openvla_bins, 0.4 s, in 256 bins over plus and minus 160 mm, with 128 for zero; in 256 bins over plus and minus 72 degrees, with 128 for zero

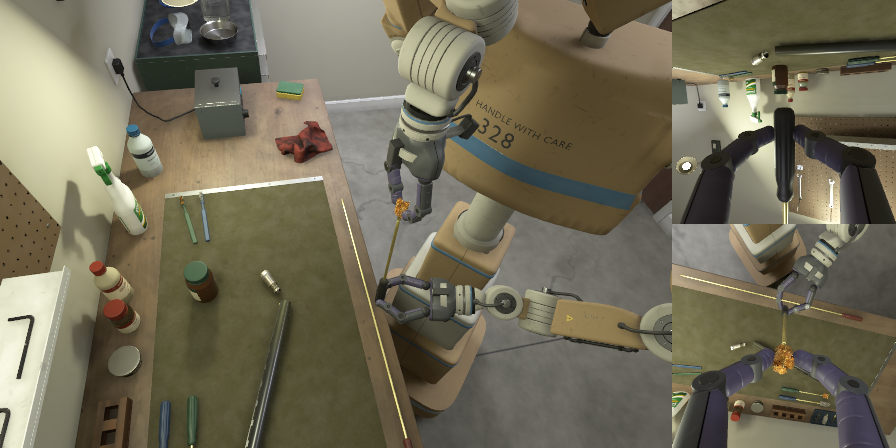R 101 -29 590, -3 60 80, 38 74 -55, 15, tips 0 -17 145, 0 16 146. L 100 154 824, -97 0 26, -15 80 -59, 13, tips 0 15 145, 0 -14 146. Camera 918, 5 -58 -81

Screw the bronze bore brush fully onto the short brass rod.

128 128 128 126 174 189 2 128 128 128 128 128 128 128 128 128 128 128 128 1 128 128 128 128 128 128
